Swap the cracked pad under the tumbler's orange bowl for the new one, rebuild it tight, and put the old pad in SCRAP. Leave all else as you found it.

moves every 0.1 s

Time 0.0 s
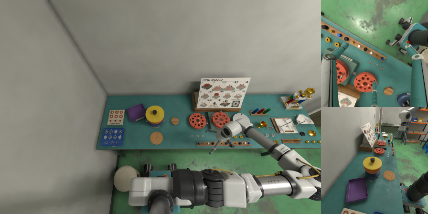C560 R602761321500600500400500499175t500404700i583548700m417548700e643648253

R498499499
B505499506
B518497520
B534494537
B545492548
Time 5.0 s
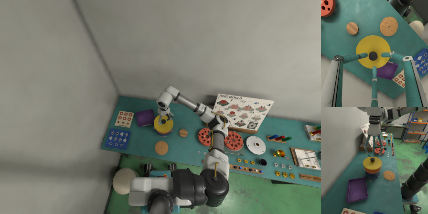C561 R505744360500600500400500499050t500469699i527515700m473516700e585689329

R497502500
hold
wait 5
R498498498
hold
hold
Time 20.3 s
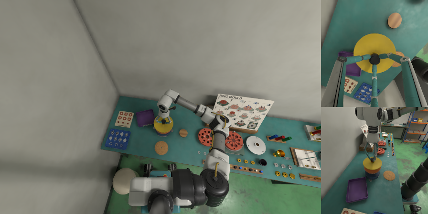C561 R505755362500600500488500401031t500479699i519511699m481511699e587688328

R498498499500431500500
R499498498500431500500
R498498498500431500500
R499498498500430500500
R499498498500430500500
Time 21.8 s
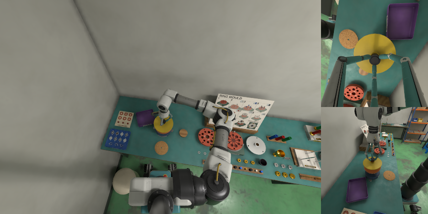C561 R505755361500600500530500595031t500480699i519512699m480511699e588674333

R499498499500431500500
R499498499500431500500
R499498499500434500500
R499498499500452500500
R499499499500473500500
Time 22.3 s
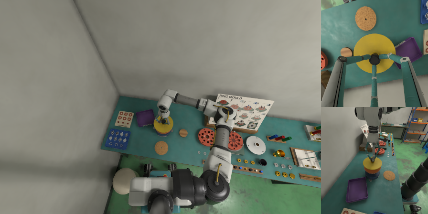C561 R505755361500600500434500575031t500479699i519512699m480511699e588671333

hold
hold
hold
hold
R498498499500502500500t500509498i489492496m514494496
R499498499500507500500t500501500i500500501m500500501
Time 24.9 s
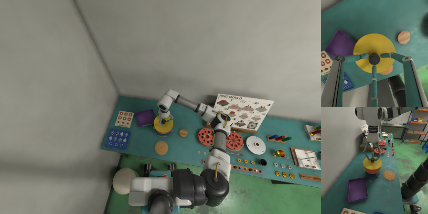C561 R505755362499600500537500407044t500472699i524514699m475514699e588686329

R498499498500569500500
R499499499500569500500
R499499498500569500500
R499499499500570500500t500503500i499499500m502499500
R499499499500570500500t500505500i497498500m504498500
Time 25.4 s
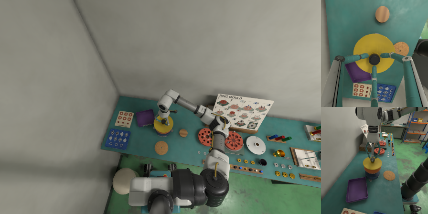C561 R505755361500600500443500418043t500472699i524514699m476514699e587692327

R499499499500566500500m504498500
R499499499500547499500t500505500i497498500m504498500
R499499499500521499500t500500501i497498500m500499500
R499499499500486499500t500499500i497498501m500499500
R499499499500458500500t500502499i499500500m502498499
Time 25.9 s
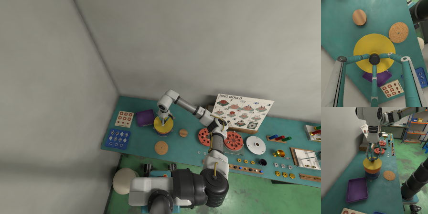C561 R505755362500600500409500459036t500476700i521512699m478512700e585695326

R499499499500440500500t500508498i493496498m509495498
R499499499500433500500t500514496i487492495m516491495
R499499499500431500500t500515496i483490494m519490494
R499499498500430500500t500514496i484490494m518491494
R499499498500430500500t500511497i487491496m516493495
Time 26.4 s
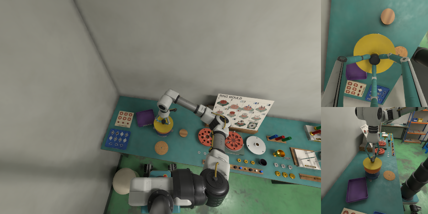C561 R505755362500600500475500403032t500478699i518511699m479510699e587689328

R499498498500430500500t500509498i491493497m513495496
R499498498500430500500t500511497i489492496m515495495
R499499498500430500500t500512497i487491496m517494495
R499499498500430500500t500514496i485491495m518493495
R499498498500430500500
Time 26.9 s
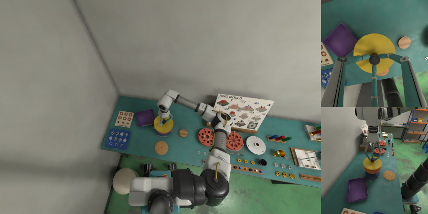C561 R505755362500600500568500426032t500478699i520510699m481511699e588683330

R500499498500430500500i483491494
R500499498500430500500m517492494
R500499498500430500500
R500499499500430500500
R500498499500430500500
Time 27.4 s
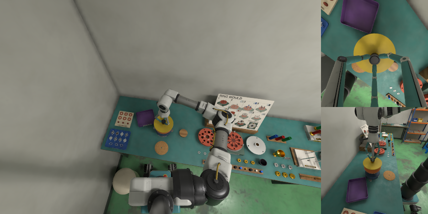C561 R505755361500600500599500516032t500478699i520511699m481511699e589679331

R500499499500430500500
R500499499500430500500
R500499499500430500500
R500499499500430499500t500512497i485493495m515493495
R499498499500430500500t500513496i484492494m517492494
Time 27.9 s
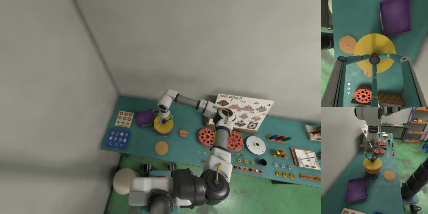C561 R505755361500600500540500592032t500478699i520511699m481511699e589675332

R500498499500430500500i483491494
R500499499500430500500
R500499499500430500500t500508498i488494496m512495496
R499498499501433500500t500509498m512494496
R499498499500452500500t500510497i485492495m514492495
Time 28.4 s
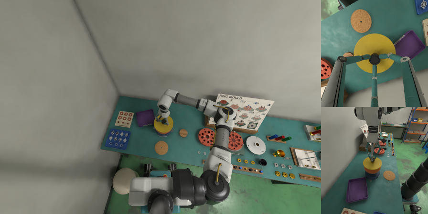C561 R505755361500600500446500584032t500479699i520512699m480512699e589671333

R499499499500473500500t500508498i488493496m512494496
hold
Rm513494496
hold
hold
R499499499500502500500t500504499i494497498m507497498
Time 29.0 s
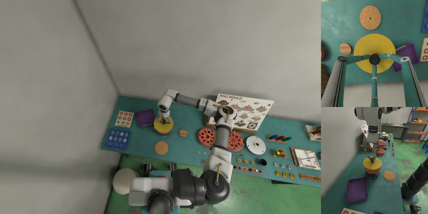C561 R505755361500600500428500569032t500479699i519512699m480512699e589671333

R499499499500507500500t500501500i500500501m500500501
R499499499500525500500t500499500i501501500m499500500
R499499499500545499500t500498500i501501500m499501500
R499499499500561499500t500498499i501501499m498501499
R499499499500567499500t500498500i502502500m497501500
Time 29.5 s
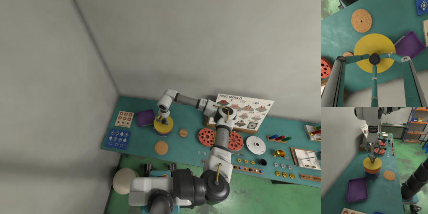C561 R505755361500600499461501592037t500476699i522513699m478513699e588672333

R499499499501569500500t500497500i502502500
R499499499501570500500i501501500
R499499499500570500500t500497500i501500500
R499499499500570500500
R499499499500570500500i501500500
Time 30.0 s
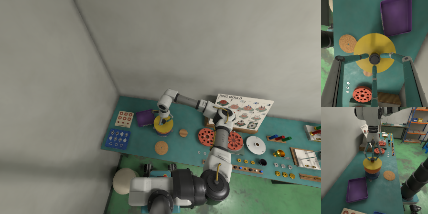C561 R505755362500600499555500583043t500472699i524514699m476514699e588676332

R499499499500570500500
R499499498500570500500m499500500
R499499499500570500500
R499499499500570500500
R499499499500570499500
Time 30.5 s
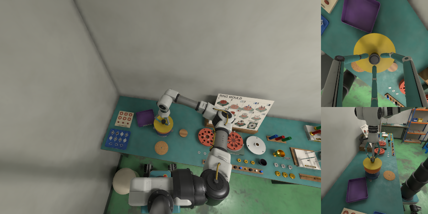C561 R505755362499600499600501509044t500472699i524514699m475514699e589680331

R499498499500570499500
R498499499500569499500
R499499499501569500500
R499499499501570500500
R499499498500570500500
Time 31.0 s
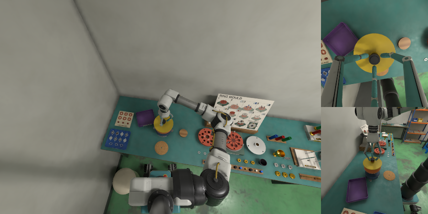C561 R505755362499600500554500416044t500472699i524514699m475514699e588684329

R499499499500570500500
R499499499500570500500
R499499499500570499500
R499499498500570500500
R498499498500570500500t500501500i498499500m503499500
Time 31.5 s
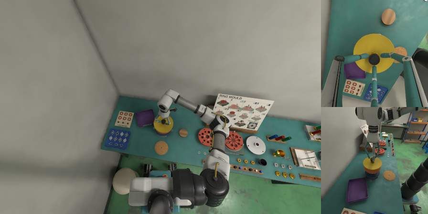C561 R505755362500600500459500409044t500472699i524514699m475514699e587690328

R499499499500570500500t500504500i496498500m504498500
R499499499500566500500m504498500
R499499499500546499500t500504500i496498500m504498500
R499499499500521500500t500504501i497498501m500499500
R499499499500486500500i496497501
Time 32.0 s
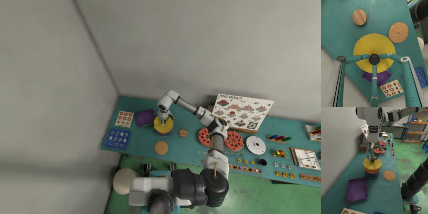C561 R505755362500600500407500464035t500476699i520512700m479513700e586695326

R499499499500459500500t500501500i499499500m502498499
R499499499500440500500t500505498i493495497m510494497
R499500500500433500500t500509496i489492495m516493495
R499499499500430500500m515494496
R499499499500430500500t500509497i489493496
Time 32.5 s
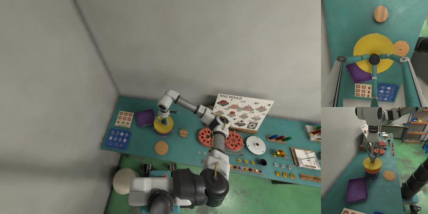C561 R505755362500600500456500410033t500477699i519511699m480512699e587690328

R499499499500430500500i488492496m514493496
R499498499501430500500t500510498i488493496
R499498499501430500500
R499498499501430500500i487492496m514493496
R499499498500430500500t500510497i487492495
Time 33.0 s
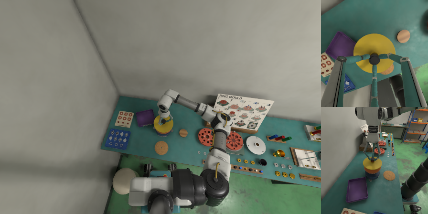C561 R505755362500600500551500414032t500477699i519511699m480512699e588684330

R499499498500430500500t500511497i486492495m515492496
R499499498500429500500
R499498498500429500500i485492495
R499499498500430500500t500512496i484491494m516492495
R499499498500430500500t500513496i483491494m517491494
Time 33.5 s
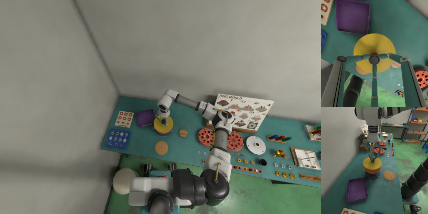C561 R505755361500600500600500497032t500477699i519511699m481512699e588679331

R499499498500430500500
R499499498500430500500i482490494
R499498499500430500500
R500498498500430500500
R500499498500430500500
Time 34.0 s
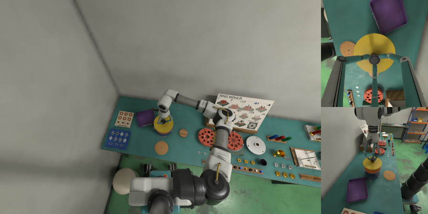C561 R505755361500600500558500582032t500478698i520511699m481512699e588675332

R500499498500430500500
R499498499500430500500
R499498499500429500500i482491494m515489495
R499499499500429500500
R500499499500433500500
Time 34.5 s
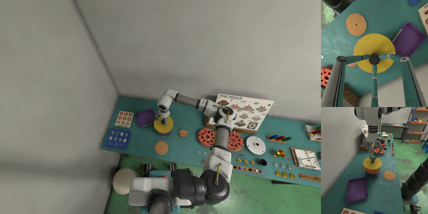C561 R505755361500600500472500596032t500478698i519511699m481512699e589672333

R500499499500452500500i482490493m517490494
hold
R500499499500490499500
hold
hold
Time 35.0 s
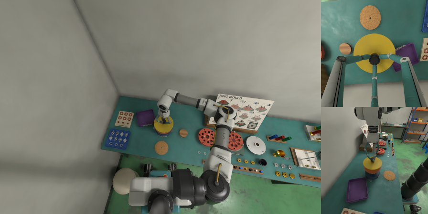C561 R505755362500600500428500569032t500478698i519512699m481512699e589671333

R500499499500500500500
hold
R500498499500502500500t500506498i491494497m509495497
R500498499500503500500t500499500i499500500m500500501
R499499499500516500500i501500500m499500500
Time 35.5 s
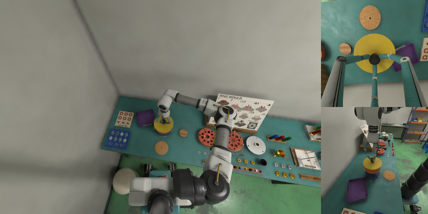C561 R505755362500600500428500570033t500478698i520512699m480513700e589671333

R499499499500536500500t500498500i501501500m498500500
R499499499500554500500t500498500i501501500m498500500
R499499499500565500500t500497500i501502500m498501500
R499499499500569500500t500498500i501502500m498501500
R499499499500570500500
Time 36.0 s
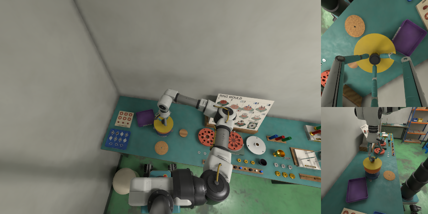C561 R505755362500600500489500599040t500474698i522514700m477514700e589673333

R499499499500570500500i502501500m498501500
R499499499500570500500t500499501i502500500
R499499499500570500500t500498501
R499499499500570500500
R499499498500570500500
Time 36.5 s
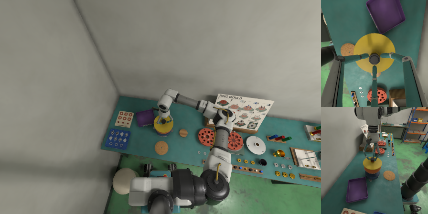C561 R505755362500600500578501563044t500472699i524515700m476515700e589677332

R499499498500570499500
R499499499500570499500
R498499499500569500500
R499499499500570500500
R499499499500570500500
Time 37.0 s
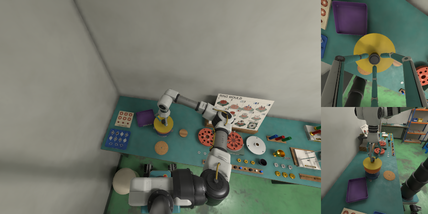C561 R505755362500600500595500470044t500472699i524514700m476515700e588681331

R499499499500570500500
R499499499500570499500
R498499499500570499500
R499499499500570499500
R499499499501570500500
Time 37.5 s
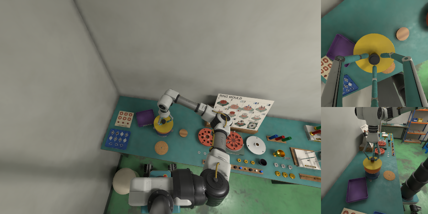C561 R505755362500600500536500407044t500472699i524514700m476515700e588686329

R499499498500570500500
R499499498500570500500
R498499499500570500500
R499499499500570499500t500505500i496497500m505497500
R499499499500569499500
